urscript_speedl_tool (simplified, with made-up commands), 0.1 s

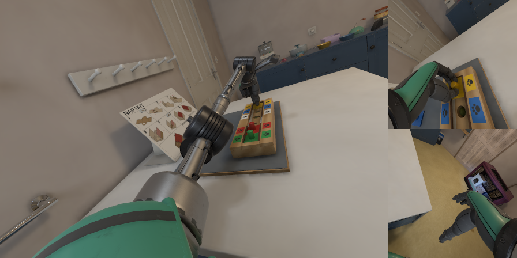R 287 32 -39, 0 100 0, 94 0 33, 96, tips 15 -12 123, 21 106 124, 4 106 125, -13 107 122, -28 104 102. L 216 222 733, 3 99 12, -20 12 -97, 13, tips 14 -31 124, 24 -61 126, 6 -58 126, -10 -43 56, -22 -41 51. Base. Head 72 11. Camera 291, -13 30 94, 92 38 0

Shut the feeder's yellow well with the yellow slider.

right: speedl(in_tool([0.000, 0.000, 0.000, 0.00, 0.00, 0.00]), a=5)
right: rq_move(0)
right: set_thumb([0.000, 0.000, 0.000])
right: set_index([0.000, 0.000, 0.000])
right: set_middle([0.000, 0.000, 0.000])
right: set_ring([0.000, 0.000, 0.000])
right: set_little([0.000, 0.000, 0.000])
left: speedl(in_tool([0.001, -0.005, -0.012, 0.00, 0.00, 0.00]), a=5)
left: rq_move(198)
left: set_thumb([0.000, 0.032, 0.000])
left: set_index([-0.001, -0.050, -0.002])
left: set_middle([0.000, -0.055, 0.002])
left: set_ring([0.000, 0.000, 0.000])
left: set_little([0.007, -0.001, 0.010])
set_base([0.000, 0.000, 0.00])
set_head([0.00, 0.00])
